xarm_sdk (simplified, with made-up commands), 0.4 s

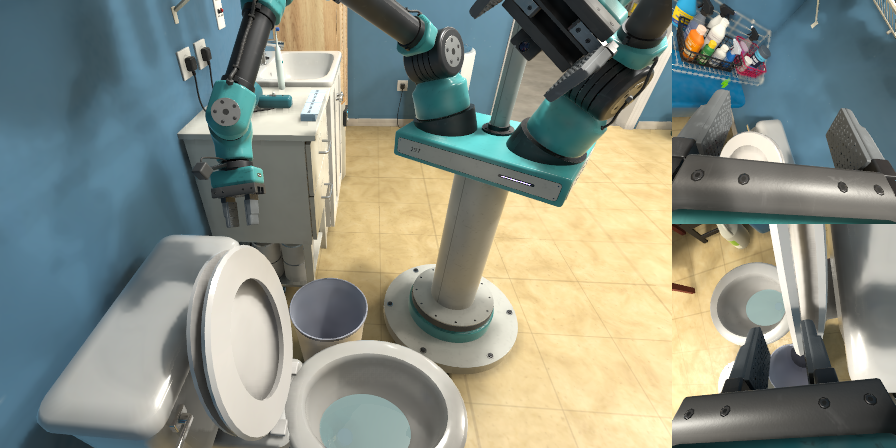R 717 -246 429, 40 45 -80, 55 -81 -19, 33. L 652 188 799, 98 -7 -18, 5 -80 60, 94. Camera 1040 284 868, -60 -52 -61, -64 77 -2
right.set_servo_cartesian([717.1, -246.3, 429.5, -166.8, -35.0, 26.7])
right.set_gripper_position(298)
left.set_servo_cartesian([652.2, 188.4, 799.0, 107.0, -51.1, 72.5])
left.set_gripper_position(850)

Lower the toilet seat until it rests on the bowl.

right.set_servo_cartesian([724.8, -248.6, 424.9, -166.4, -35.4, 26.6])
left.set_servo_cartesian([652.5, 188.6, 798.8, 107.0, -51.1, 72.5])
